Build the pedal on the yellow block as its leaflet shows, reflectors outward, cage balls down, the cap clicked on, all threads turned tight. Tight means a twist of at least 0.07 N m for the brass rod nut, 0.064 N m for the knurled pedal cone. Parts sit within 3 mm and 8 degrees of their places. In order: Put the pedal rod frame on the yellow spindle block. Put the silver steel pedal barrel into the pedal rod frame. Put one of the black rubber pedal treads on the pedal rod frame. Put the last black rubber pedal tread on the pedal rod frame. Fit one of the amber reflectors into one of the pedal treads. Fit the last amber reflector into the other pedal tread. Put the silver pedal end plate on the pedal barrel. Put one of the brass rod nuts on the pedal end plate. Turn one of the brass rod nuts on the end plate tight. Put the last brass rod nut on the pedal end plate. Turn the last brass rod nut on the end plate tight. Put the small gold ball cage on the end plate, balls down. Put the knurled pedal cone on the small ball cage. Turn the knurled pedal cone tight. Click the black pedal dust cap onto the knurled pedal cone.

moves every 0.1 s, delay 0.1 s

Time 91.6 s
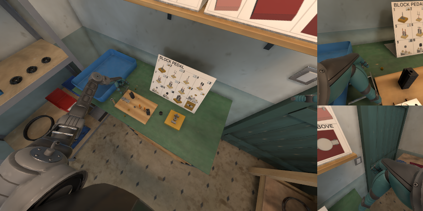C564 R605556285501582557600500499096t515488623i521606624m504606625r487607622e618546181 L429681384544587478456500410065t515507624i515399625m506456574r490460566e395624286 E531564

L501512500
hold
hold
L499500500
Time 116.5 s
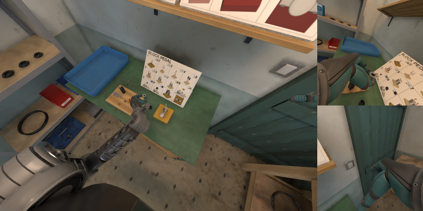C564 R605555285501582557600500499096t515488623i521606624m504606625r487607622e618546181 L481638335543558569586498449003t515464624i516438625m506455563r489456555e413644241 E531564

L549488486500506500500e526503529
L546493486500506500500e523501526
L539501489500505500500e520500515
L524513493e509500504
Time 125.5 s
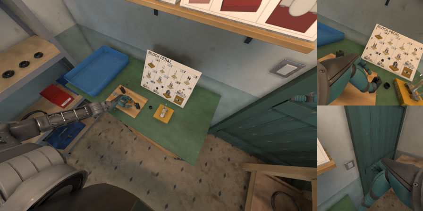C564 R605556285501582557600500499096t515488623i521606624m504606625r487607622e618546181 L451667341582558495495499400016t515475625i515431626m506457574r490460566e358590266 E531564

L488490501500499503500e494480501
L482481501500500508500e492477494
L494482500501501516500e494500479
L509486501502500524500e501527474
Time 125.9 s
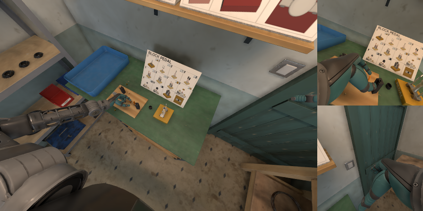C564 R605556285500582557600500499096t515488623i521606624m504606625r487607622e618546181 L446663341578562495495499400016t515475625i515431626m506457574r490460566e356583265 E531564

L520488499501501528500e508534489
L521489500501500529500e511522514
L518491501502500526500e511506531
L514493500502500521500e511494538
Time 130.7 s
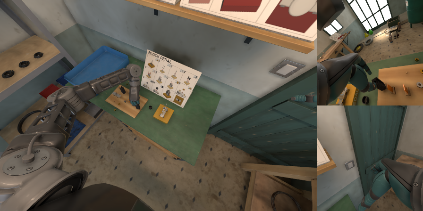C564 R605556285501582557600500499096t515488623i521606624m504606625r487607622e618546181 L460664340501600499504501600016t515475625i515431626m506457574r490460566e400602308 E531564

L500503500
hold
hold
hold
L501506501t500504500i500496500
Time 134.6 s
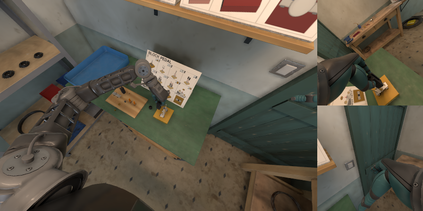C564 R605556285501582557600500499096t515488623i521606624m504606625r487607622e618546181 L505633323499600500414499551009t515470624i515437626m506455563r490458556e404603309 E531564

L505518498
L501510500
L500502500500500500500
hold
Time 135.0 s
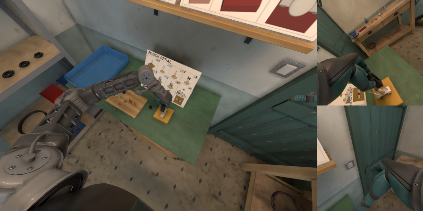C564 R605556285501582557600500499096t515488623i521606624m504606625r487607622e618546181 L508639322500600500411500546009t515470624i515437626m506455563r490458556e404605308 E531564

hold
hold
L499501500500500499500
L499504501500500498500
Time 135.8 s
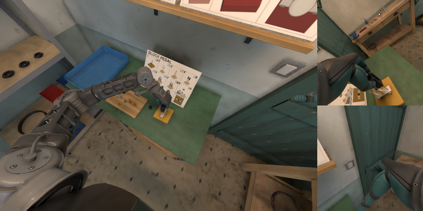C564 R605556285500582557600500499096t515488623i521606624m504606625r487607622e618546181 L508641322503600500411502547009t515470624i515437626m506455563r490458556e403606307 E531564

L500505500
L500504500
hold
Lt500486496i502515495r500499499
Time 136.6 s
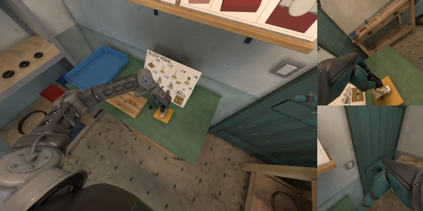C564 R605556285501582557600500499096t515488623i521606624m504606625r487607622e618546181 L507643322503600501411502546009t514470624i515437626m506455563r490457556e403606307 E531564

L500524500
L501524500
L501524500
L500524500
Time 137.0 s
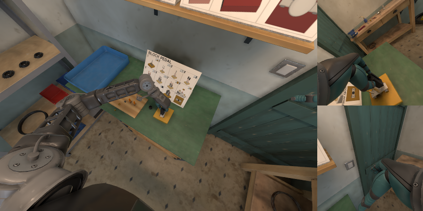C564 R605556285501582557600500499096t515488623i521606624m504606625r487607622e618546181 L508654322502600500411502546009t514470624i515437626m506455563r490457556e403609305 E531564

L500520500
L500515500
L500508500
L500503501
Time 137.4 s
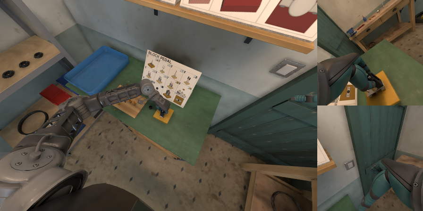C564 R605556285501582557600500499096t515488623i521606624m504606625r487607622e618546181 L508662322503600500411502546009t514470624i515437626m506455563r490457556e404612303 E531564

hold
hold
Lt502490497i502512496
Lt501497499i501504499
Lt500501500i500499500
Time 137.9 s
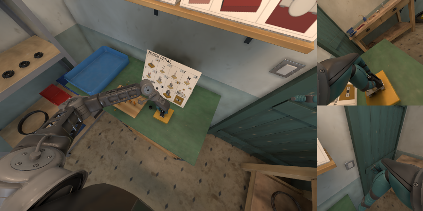C564 R605556285501582557600500499096t515488623i521606624m504606625r487607622e618546181 L508662322503600500411502546010t515471624i515437625m506455563r490457556e404612303 E531564

L500500500t499502500i499496500
Lt499504500i499495500
Lt500508500i500491500m500501505r500502504
Lt500505500i500494500m500501504r500503506
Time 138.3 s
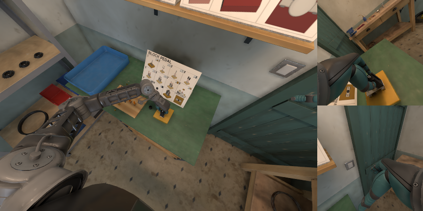C564 R605556285501582557600500499096t515488623i521606624m504606625r487607622e618546181 L508662322503600500411502546014t514473624i515433626m506455563r490457556e404612303 E531564

Li500497500m500502507r500503507
Lm500500506r500501506
Lm500500506r500500504
Lm500500502
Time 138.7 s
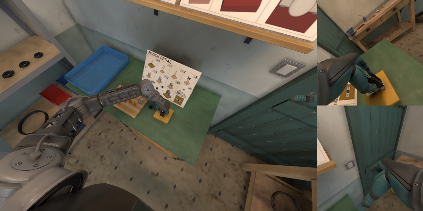C564 R605556285501582557600500499096t515488623i521606624m504606625r487607622e618546181 L508662322503600500411502546021t514479624i515427626m506457571r490460564e404612303 E531564

Lm500500502r500500501
Lr500500501
L500497500
L500483500
L497469503500498500500
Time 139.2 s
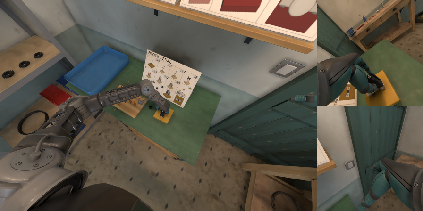C564 R605556285501582557600500499096t515488623i521606624m504606625r487607622e618546181 L508661322503600500411502546021t514479624i515427626m506457574r490460566e403611304 E531564

L483468512500491500500
L466476522499483501500
L455489529499478501500e457473491
L452500533500476500500
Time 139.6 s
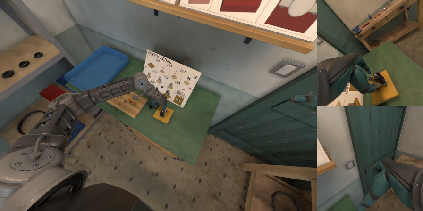C564 R605556285500582557600500499096t515488623i521606624m504606625r487607622e618546181 L498649328502600500405502530021t514479624i515427626m506457574r490460566e391602302 E531564

L450505534500475500500
L450505533499475500500
L450505534499475500500
L450505535500474501500
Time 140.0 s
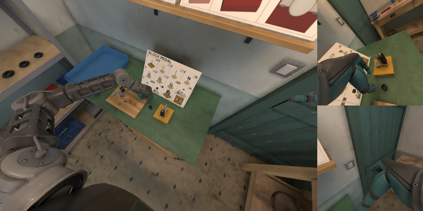C564 R605556285500582557600500499096t515488623i521606624m504606625r487607622e618546181 L476650343502600500400502492021t514479624i515427626m506457574r490460566e375589296 E531564

L449505534500474501500
L449505534500475501500
L450504534500475501500
L450504534500475500500
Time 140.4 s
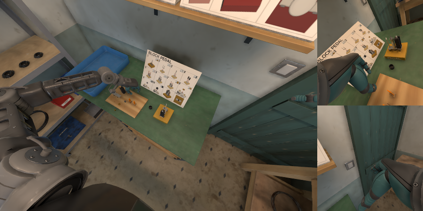C564 R605556285500582557600500499096t515488623i521606624m504606625r487607622e618546181 L454652358500600500411500455021t514479624i515427626m506457574r490460566e368575292 E531564

L450505534500475500500
L452506533500475501500
L460511527500479501500
L470518520500485501500
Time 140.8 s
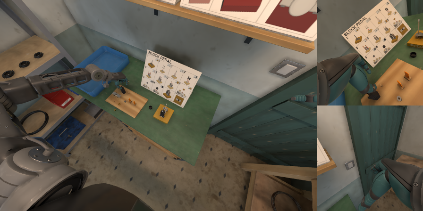C564 R605556285500582557600500499096t515488623i521606624m504606625r487607622e618546181 L435654371500600500430500428021t514479624i515427626m506457574r490460566e366570290 E531564

L483523511500491501500
L493524504
L498516501501499500500
hold
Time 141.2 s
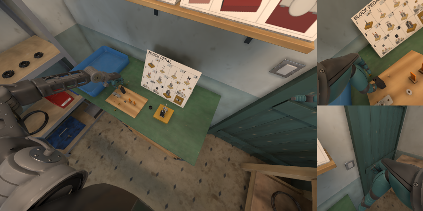C564 R605556285501582557600500499096t515488623i521606624m504606625r487607622e618546181 L426663377500600499442499418021t514479624i515427626m506457574r490460566e367575291 E531564

hold
hold
hold
hold
L501506500500501500500
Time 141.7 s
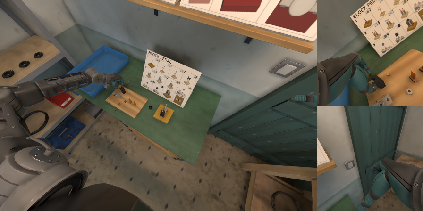C564 R605556285501582557600500499096t515488623i521606624m504606625r487607622e618546181 L426664377500600500442500418021t514479624i515427626m506457574r490460566e367576291 E531564

L503513501
L503516501
L501514500
L500508500
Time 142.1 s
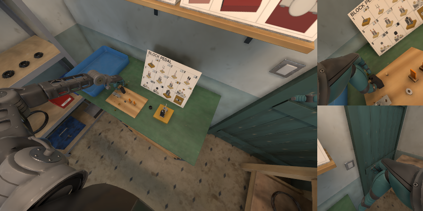C564 R605556285501582557600500499096t515488623i521606624m504606625r487607622e618546181 L427669378500600500442500419021t514479624i515427626m506457574r490460566e368581291 E531564

hold
hold
L499500500
Lt500495500i500506500
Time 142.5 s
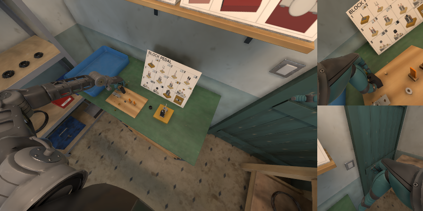C564 R605556285501582557600500499096t515488623i521606624m504606625r487607622e618546181 L427671377500600500442500419021t514479624i515427626m506457574r490460566e369581291 E531564

hold
Li500507500
Lt500496500i500507500
Li501507500
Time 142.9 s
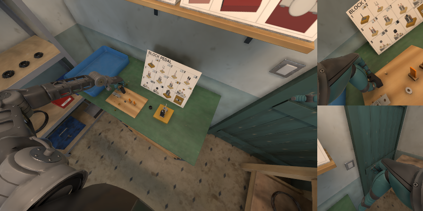C564 R605556285501582557600500499096t515488623i521606624m504606625r487607622e618546181 L427671377500600500442500419013t515474624i515434626m506457574r490460566e368581291 E531564

Lt500496500i501507499
Lt501497499
Lt501491498i501509497m500500498r500500498
Lt502486496i502514495m500500497r500500497
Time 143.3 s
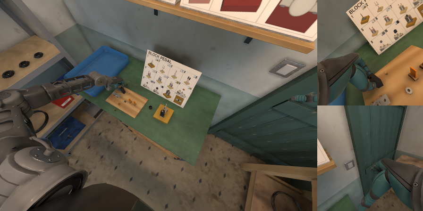C564 R605556285501582557600500499096t515488623i521606624m504606625r487607622e618546181 L427671377500600500442500419011t515473624i515438626m506457574r490460566e369581291 E531564

Lt501485496i502514495m500500497r500500497
Lt501484496i502514496m500500497r500500497
Lm500500497r500500497
Lm500500497r500500497
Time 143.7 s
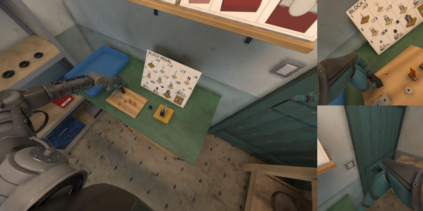C564 R605556285501582557600500499096t515488623i521606624m504606625r487607622e618546181 L427671377500600500442500419009t515472624i515439626m507457570r490460561e369581291 E531564

Lt502485496i503515495m500500497r500500497
hold
L501498500m500500497r500499497
L503484499500501500500
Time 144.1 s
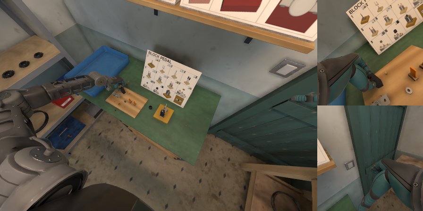C564 R605556285501582557600500499096t515488623i521606624m504606625r487607622e618546181 L427671377500600500442500419009t515472624i516439626m507457567r490460559e369581291 E531564

L507470497500504500500m500500497
L522466489500511500500m500499498r500499499
L539470481500518500500
L549477476499522500500
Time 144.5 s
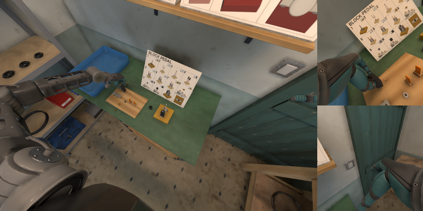C564 R605556285500582557600500499096t515488623i521606624m504606625r487607622e618546181 L436658373500600501430500429010t515472624i516439626m507456563r490458556e367575291 E531564

L552480475499524500500i501515495m500499499r500499499
L552481475500524500500
L552481474500524500500e514522510
L552481474500524500500e518523513
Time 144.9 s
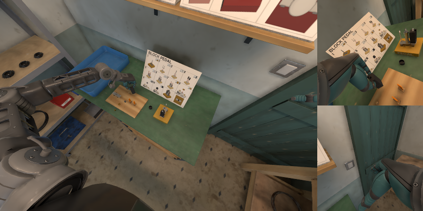C564 R605556285501582557600500499096t515488623i521606624m504606625r487607622e618546181 L459649361499600501409499458010t515472624i515439626m507455562r490457555e371583294 E531564

L552481475500524500500
L551482475499524500500
L551482475499524500500
L552481475500524500500
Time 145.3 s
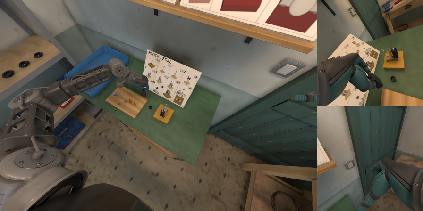C564 R605555285501582557600500499096t515488623i521606624m504606625r487607622e618546182 L481641350499600500400499494010t515472624i515439626m507455562r490457555e384594301 E531564

L552481475500524500500
L551481475500524500500
L550483476500523500500
L545490478499520500500
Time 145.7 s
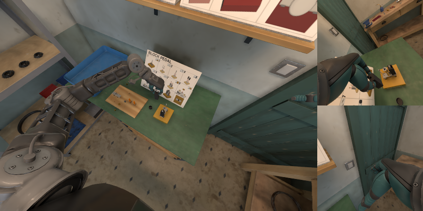C564 R605555285501582557600500499096t515488623i521606624m504606625r487607622e618546182 L504633339499600501405499530010t515472624i515439626m507455562r490457555e404602310 E531564

L537500482499517500500
L521513489500510500500e521504504
L508520495500504499500
L501515499
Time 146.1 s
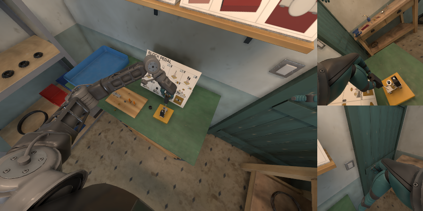C564 R605555285501582557600500499096t515488623i521606624m504606625r487607622e618546181 L514637334500600501411499545010t515472624i515439626m507455562r490457555e414604312 E531564

L500506500
hold
hold
hold
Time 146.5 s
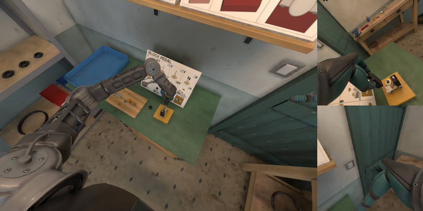C564 R605555285500582557600500499096t515488623i521606624m504606625r487607622e618546181 L514639334500600500411500545010t515472624i515439626m507455562r490457555e414605312 E531564

L500501500500500501500
L500503501
L500505501499501501500
L500506500
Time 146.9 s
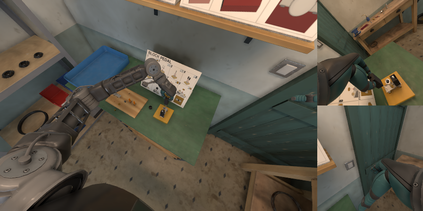C564 R605555285501582557600500499096t515488623i521606624m504606625r487607622e618546181 L514640334499600500411499546010t515472624i515439626m507455562r490457555e415605312 E531564

L501505500499500501500
L500504500
L500504500
L500504500
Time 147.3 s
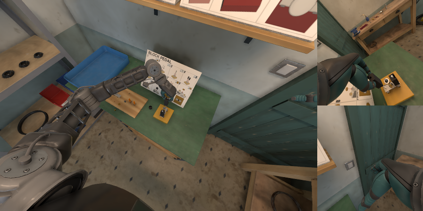C564 R605555285501582557600500499096t515488623i521606624m504606625r487607622e618546181 L514642334498600499411499546010t515472624i515439626m507455562r490457555e416605312 E531564

hold
hold
hold
L500509500
L500519500
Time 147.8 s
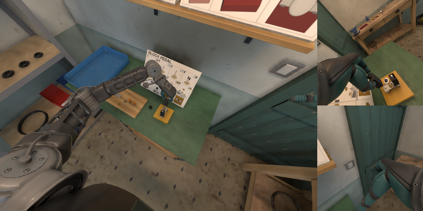C564 R605555285501582557600500499096t515488623i521606624m504606625r487607622e618546181 L514643334498600499411499546010t515472624i515439626m507455562r490457555e416606311 E531564

L499524500
L499525500
L500525500
L500524500
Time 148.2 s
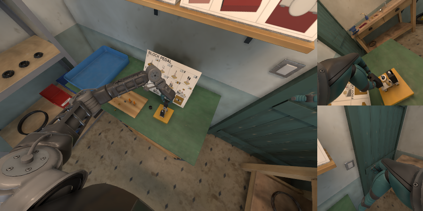C564 R605555285501582557600500499096t515488623i521606624m504606625r487607622e618546181 L514653334498600499411499546010t515472624i515439626m507455562r490457555e416610309 E531564

L500520500
L500515500
L500508500
hold
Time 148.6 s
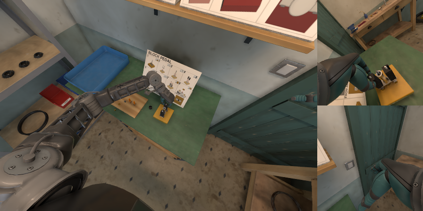C564 R605555285501582557600500499096t515488623i521606624m504606625r487607622e618546181 L514661334498600499411499546010t515472624i515439626m507455562r490457555e417612308 E531564

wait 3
Lt501492498i501507498
Lt499500500i500501500
Lt500502500i500498500
Lt500504500i500496500
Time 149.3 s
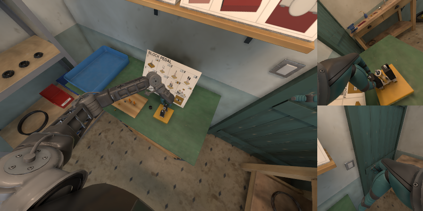C564 R605555285501582557600500499096t515488623i521606624m504606625r487607622e618546181 L514662334498600499411499546011t515472624i515438626m507455562r490457555e416612308 E531564

Lt501508500i500489499m500500502r500501503
Lm500503504r500502506
Lt500502500i500495500m500501506r500503506
Lm500500506r500501506
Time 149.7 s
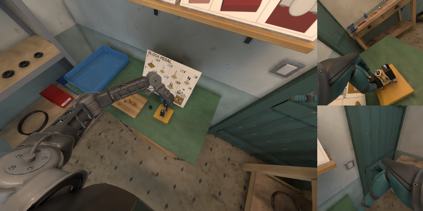C564 R605555285501582557600500499096t515488623i521606624m504606625r487607622e618546181 L514661334498600499411499546023t515480625i515427625m507457565r490459560e416612308 E531564

Li500501500m500500506r500500505
Lt500499500m500500505
Lr500500502
Lm499500502
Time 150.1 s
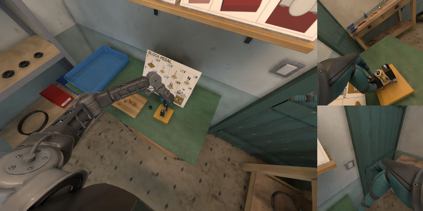C564 R605555285501582557600500499096t515488623i521606624m504606625r487607622e618546181 L514661334498600499411499546022t515479624i515428625m507457573r490460565e416612308 E531564

hold
L500492500
L500476500
L490468503500494500500
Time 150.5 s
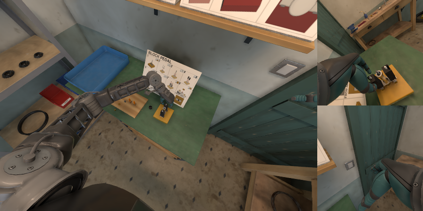C564 R605555285501582557600500499096t515488623i521606624m504606625r487607622e618546181 L514657334498600499411499546021t515479624i515428625m506457574r490460566e416610308 E531564

L474472508500484500500
L459484511500476500500
L453497512500472499500
L451505513500470499500e444478481
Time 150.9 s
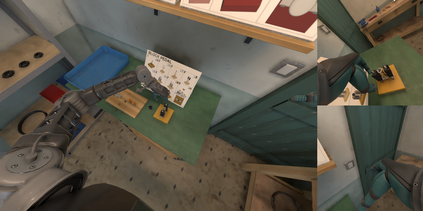C564 R605555285500582557600500499096t515488623i521606624m504606625r487607622e618546181 L499649339499600499401499515021t515479624i515428625m506457574r490460566e397605305 E531564

L451508513500470500500
L450508514501470500500
L450508514501469500500
L450508514500469499500
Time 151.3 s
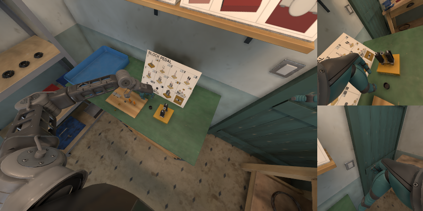C564 R605556285500582557600500499096t515488623i521606624m504606625r487607622e618546181 L477653345499600500405499469021t515479624i515428625m506457574r490460566e376591296 E531564

L451507514500470499500
L451507514500470500500
L451507514500470500500
L456511512501473499500
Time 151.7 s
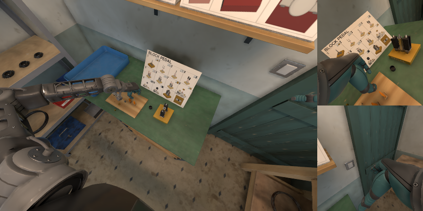C564 R605556285500582557600500499096t515488623i521606624m504606625r487607622e618546181 L455656351500600500428500430021t515479624i515428625m506457574r490460566e366573291 E531564

L464517509501477500500
L476522506500484500500
L489525503500492500500
L496520501500497500500
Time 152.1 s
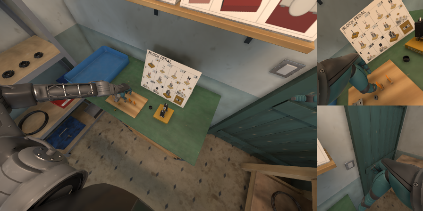C564 R605556285500582557600500499096t515488623i521606624m504606625r487607622e618546181 L444664354501600501447501415021t515479624i515428625m506457574r490460566e366570290 E531564

L499510500
hold
hold
hold
hold
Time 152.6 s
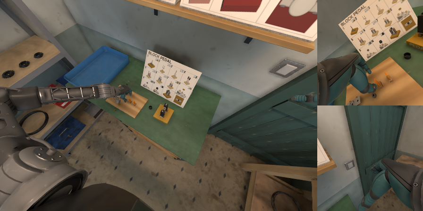C564 R605556285501582557600500499096t515488623i521606624m504606625r487607622e618546181 L444667354500600501448501415021t515479624i515428625m506457574r490460566e366572290 E531564

hold
L501499500
hold
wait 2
L500507501t500497500i500502500
